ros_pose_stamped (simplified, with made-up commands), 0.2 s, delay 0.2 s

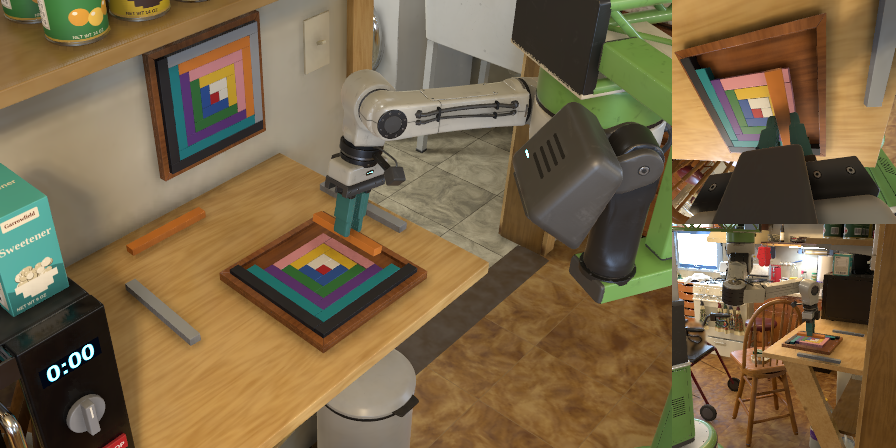R 479 -383 1072, 18 9 -98, -87 -44 -20, 19. Base. Camera 878 679 1921, -27 -75 -60, -94 34 0
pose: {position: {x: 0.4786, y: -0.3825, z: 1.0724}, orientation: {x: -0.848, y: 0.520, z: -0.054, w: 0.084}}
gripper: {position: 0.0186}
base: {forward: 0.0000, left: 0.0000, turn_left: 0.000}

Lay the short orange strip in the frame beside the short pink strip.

pose: {position: {x: 0.4561, y: -0.3947, z: 1.0558}, orientation: {x: -0.846, y: 0.523, z: -0.057, w: 0.085}}
gripper: {position: 0.0000}
base: {forward: 0.0001, left: -0.0001, turn_left: 0.000}
